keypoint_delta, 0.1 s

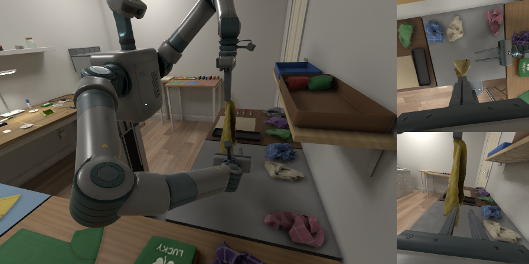R 132 449 678, 25 26 93, 97 0 -26, 34. L 110 244 779, 0 100 0, -28 0 -96, 2. Camera 1377, -2 46 89, 100 5 0

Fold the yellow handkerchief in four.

R511504523498500500498500501 L500500500498500495501500504
